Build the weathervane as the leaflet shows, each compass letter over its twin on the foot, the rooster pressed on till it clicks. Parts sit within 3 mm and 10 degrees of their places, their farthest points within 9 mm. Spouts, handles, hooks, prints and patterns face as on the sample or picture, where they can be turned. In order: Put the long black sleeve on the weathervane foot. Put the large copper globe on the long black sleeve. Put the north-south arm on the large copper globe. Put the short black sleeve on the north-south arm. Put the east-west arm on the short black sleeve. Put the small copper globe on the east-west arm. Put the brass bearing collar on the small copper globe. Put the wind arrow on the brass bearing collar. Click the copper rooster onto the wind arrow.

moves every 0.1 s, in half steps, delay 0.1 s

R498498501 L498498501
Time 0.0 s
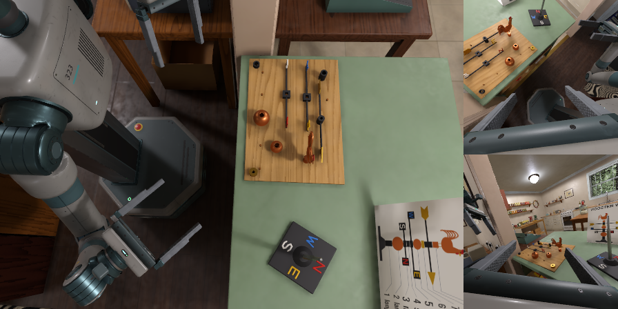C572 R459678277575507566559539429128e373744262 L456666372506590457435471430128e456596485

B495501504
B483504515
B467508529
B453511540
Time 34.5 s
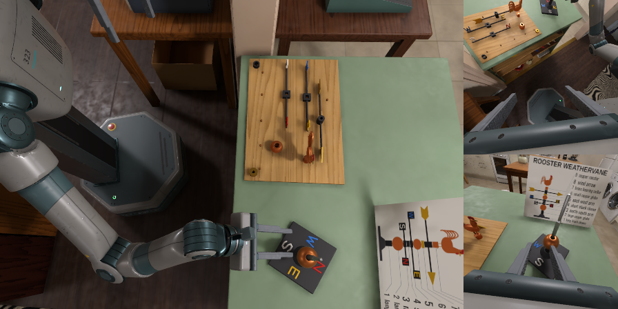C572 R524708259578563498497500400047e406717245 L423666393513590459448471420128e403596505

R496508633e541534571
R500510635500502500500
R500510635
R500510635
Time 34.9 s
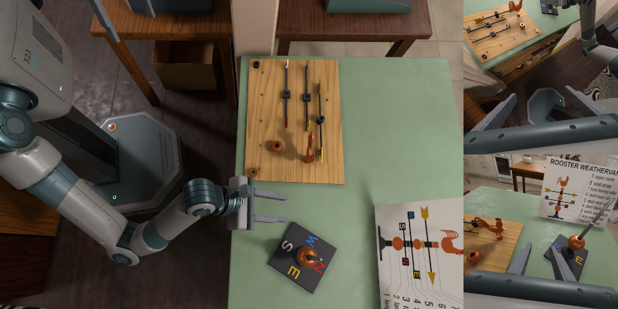C572 R524710279578563497496500400047e411722254 L423666394513590459448471420128e403596505

R502510632502500498500e540496535
R502510632e549452480
R501510628e564410442
R500514624e580390443
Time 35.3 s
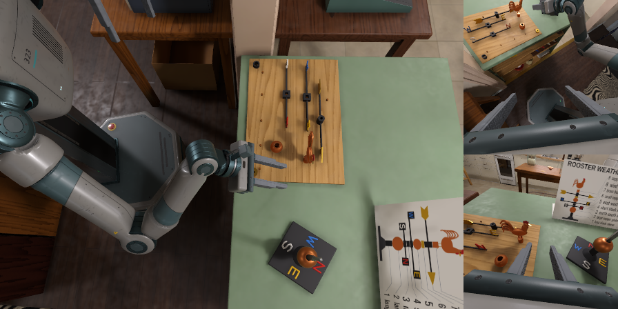C572 R525711302578562496496500400047e419722261 L423666394513590459448471420128e403595505

R500516622e591384466
R500518622e597388495
R500516624500500502500e599398525
R501514626e596414552
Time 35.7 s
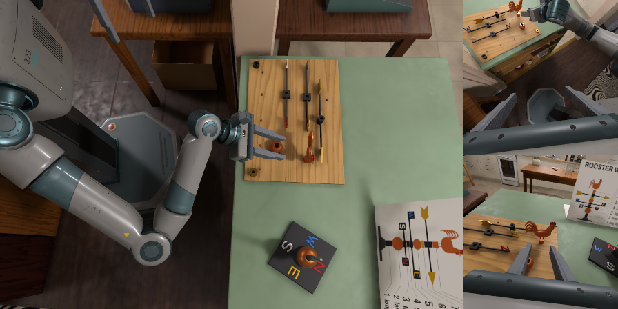C572 R525715326579562496495500400047e438699256 L423666394513590459448471420128e403595505

R501512628e590430574
R499514631502500500500e581444588
R499512631e573454600
R500512633e563466610
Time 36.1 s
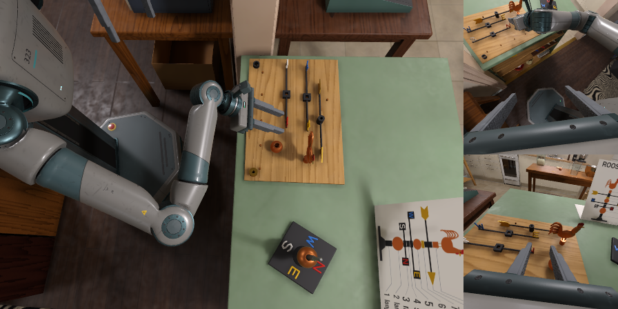C572 R526717346579562495495500400047e449691266 L423666394513590459448471420128e403595505

R501512630e552478618
R500512622e541482614
R500510610500500500500e531486606
R498506584e524482581
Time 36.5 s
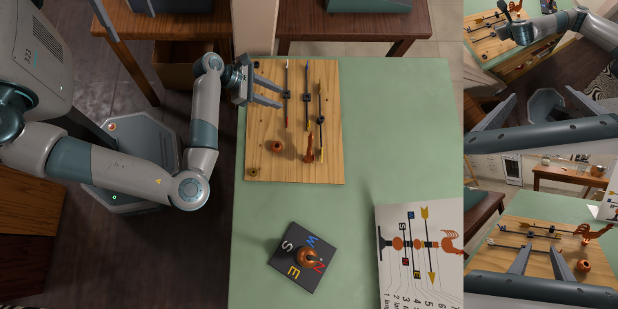C572 R526720368579561495494500400047e459686285 L423666394513590459448471420128e403595505

R499504555e517484556
R500500529e512482528
R498500513e509482513
Re509478504
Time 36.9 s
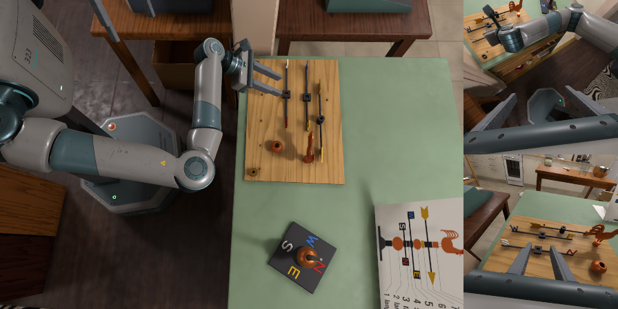C572 R526721378579561495494500400047e462683297 L423666394513590459448471420128e403595505

R498498500
Re506484501
hold
hold
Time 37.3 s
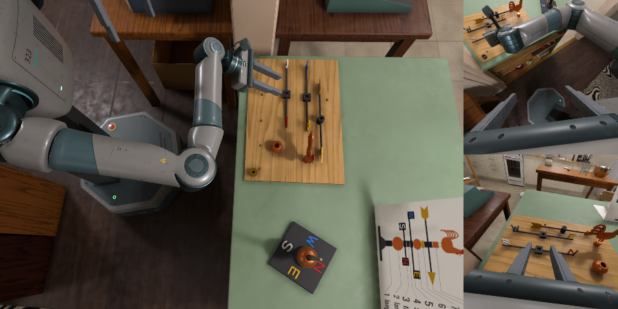C572 R526721378579561495494500400047e464680297 L423666394513590459448471420128e403596505

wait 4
R499498496
hold
hold
hold
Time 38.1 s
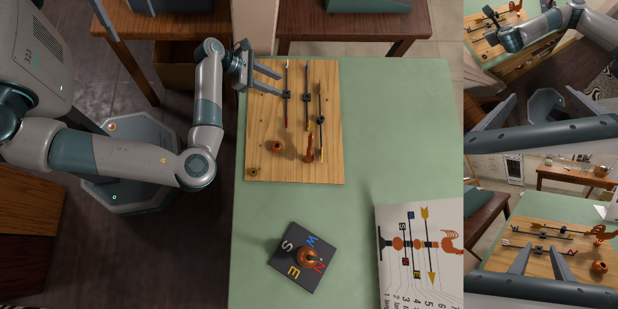C572 R526721378579561495494500400047e464679297 L423666394513590459448471420128e403596505

R502508498e500498502
R508522498e503492504
R520544498e505484507
R526558499e508480511
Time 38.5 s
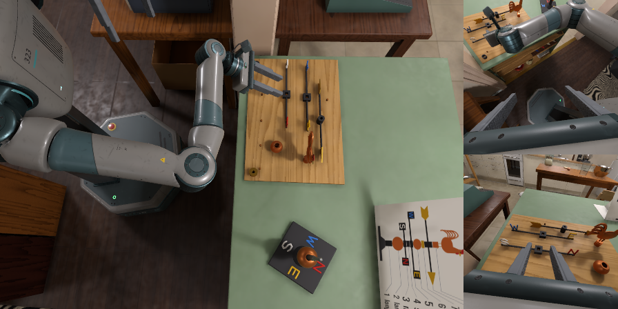C572 R528724378579561495494500400047e464678297 L423666394513590459448471420128e403595505

R526560497e507486513
R522548498e500504510
R514534497e498510509
R508522498
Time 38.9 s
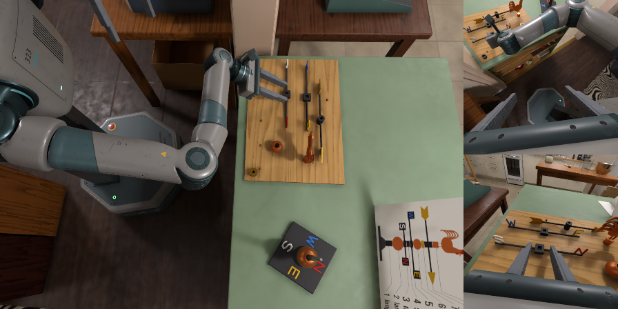C572 R532733378579561495494500400047e465676298 L423666394513590459448471420128e403595505

hold
hold
hold
R500498498500500500460
R500498498500500500460
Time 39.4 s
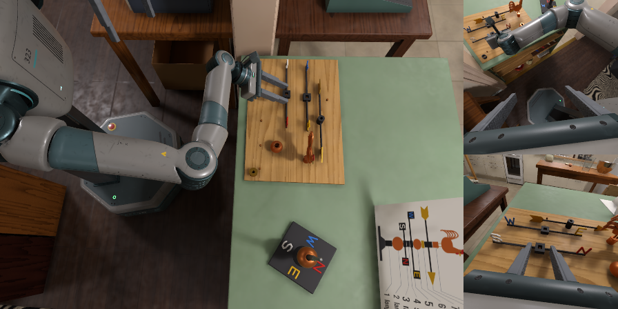C572 R533735378579561495494500400047e464677299 L423666394513590459448471420128e403595505

R500498498500500500460
R498498498500500500475
R498494498
R498484498
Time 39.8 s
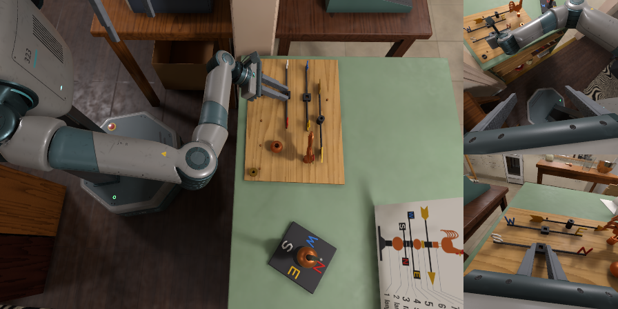C572 R533735378579562495494500400025e464677299 L423666394513590459448471420128e403595505

R498468498
R499444496
R499420494
R500394488500498500500
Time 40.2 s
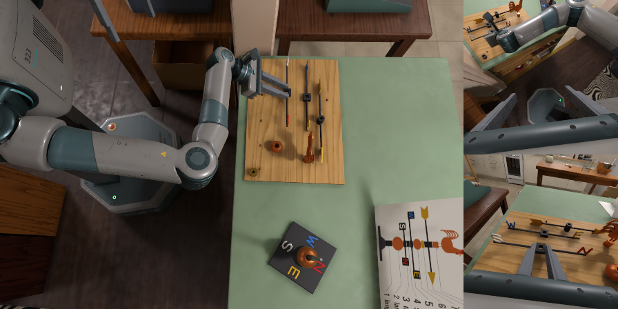C572 R533729378579562495495500400025e465675298 L423666394513590459448471420128e403595505

R500374480500496500500e512432467
R501368465500492500500e508424447
R502370451500488500500e502418430
R503380432500484500500
